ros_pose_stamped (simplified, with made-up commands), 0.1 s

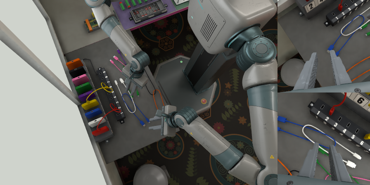R 506 52 108, 29 14 -95, 43 -90 0, 25. L 482 271 173, 39 -23 -89, -50 -87 0, 30. Base. Camera 609 388 1226, -12 -27 -96, -91 42 0
right_pose: {position: {x: 0.5061, y: 0.0521, z: 0.1076}, orientation: {x: -0.962, y: -0.219, z: -0.160, w: 0.038}}
right_gripper: {position: 0.0247}
left_pose: {position: {x: 0.4820, y: 0.2707, z: 0.1728}, orientation: {x: 0.940, y: -0.249, z: 0.224, w: 0.061}}
left_gripper: {position: 0.0297}
base: {forward: 0.0000, left: 0.0000, turn_left: 0.000}

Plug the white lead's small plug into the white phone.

right_pose: {position: {x: 0.5079, y: 0.0326, z: 0.1098}, orientation: {x: -0.939, y: -0.315, z: -0.129, w: 0.045}}
left_pose: {position: {x: 0.4701, y: 0.2622, z: 0.1707}, orientation: {x: 0.965, y: -0.192, z: 0.177, w: 0.034}}
left_gripper: {position: 0.0282}
base: {forward: 0.0000, left: 0.0001, turn_left: 0.000}
